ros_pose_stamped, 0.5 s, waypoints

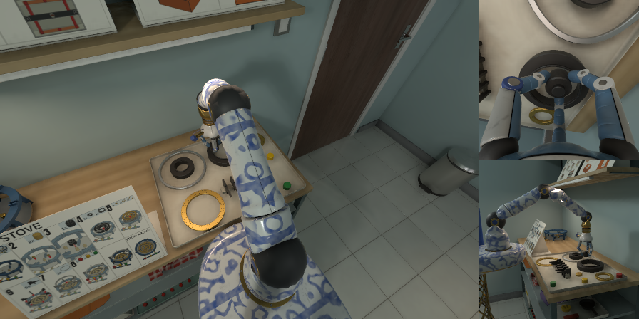R 627 -65 887, -1 0 -100, 98 -21 -1, 35, tips 0 -25 147, 21 12 146, -24 14 146. Base. Camera 7 117 1599, 55 -28 -79, -46 -89 0
pose: {position: {x: 0.6269, y: -0.0653, z: 0.8873}, orientation: {x: -0.779, y: -0.627, z: 0.004, w: 0.001}}
gripper: {position: 0.0347}
thumb: {thumb_x: 0.0000, thumb_y: -0.0246, thumb_z: 0.1469}
index: {index_x: 0.0207, index_y: 0.0122, index_z: 0.1460}
middle: {middle_x: -0.0236, middle_y: 0.0140, middle_z: 0.1464}
base: {forward: 0.0000, left: 0.0000, turn_left: 0.000}

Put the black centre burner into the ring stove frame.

pose: {position: {x: 0.6217, y: -0.0259, z: 0.9223}, orientation: {x: -0.531, y: -0.848, z: 0.003, w: 0.004}}
gripper: {position: 0.0201}
thumb: {thumb_x: 0.0000, thumb_y: -0.0103, thumb_z: 0.1412}
index: {index_x: 0.0062, index_y: 0.0029, index_z: 0.1387}
middle: {middle_x: -0.0080, middle_y: 0.0024, middle_z: 0.1390}
